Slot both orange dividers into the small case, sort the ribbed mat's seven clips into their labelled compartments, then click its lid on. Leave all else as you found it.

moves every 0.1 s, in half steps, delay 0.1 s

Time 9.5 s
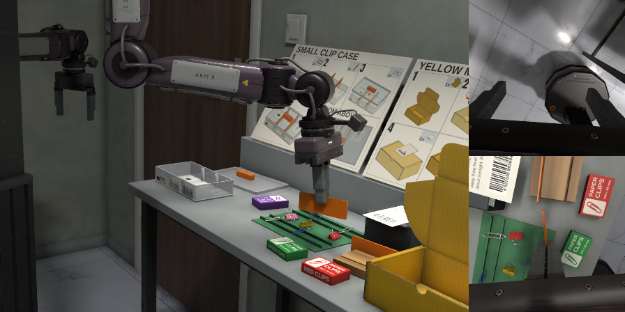C514 R541593545513599491446499416001e445532560 L382588704500600500587500450110e349532620

R442500593500474500500
R443500594501474502500
R444502592501474502500
R441502591500474500500
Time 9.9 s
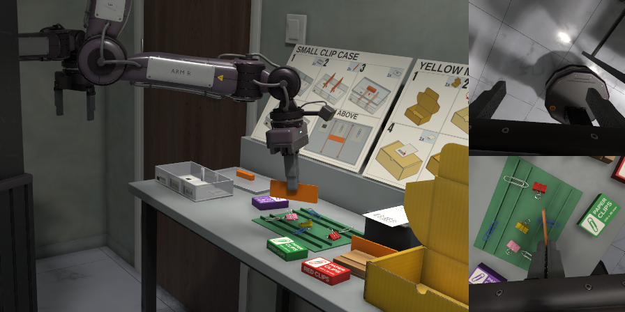C514 R527594569514599494466499406001e430530556 L382588704500600500587500450110e349532620

R441502591502472499500
R440502589502472499500
R438502590501472502500
R436504589501470502500
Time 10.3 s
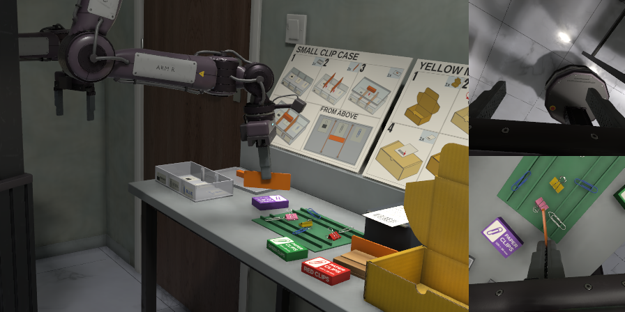C514 R516594587515599497484500401001e427528549 L382588704500600500587500450110e349532620

R435504587500468500500
R434504586500468500500
R430506583503468501500
R428506584503466501500
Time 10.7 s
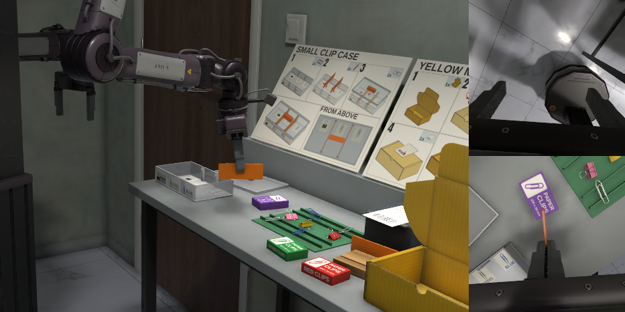C514 R501595607515599500508499400001e433527542 L382588704500600500587500450110e349532620

R427506582501466502500e546506501
R428506579500466500500e547508512
R428506579500466500500e538510530
R429506581501466502500e530512541
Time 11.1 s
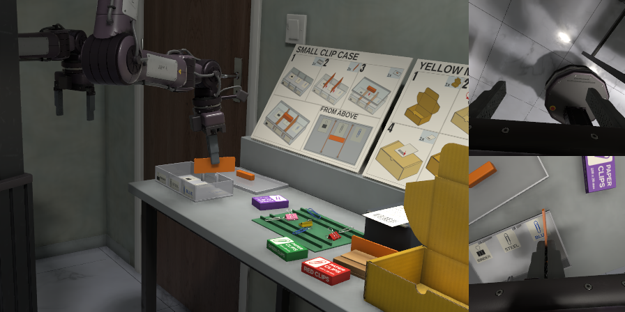C514 R485597625515599504534499406001e443528541 L382588704500600500587500450110e349532620

R431506576501468502500
R446504557501476502500
R465502536503484501500
R481500516
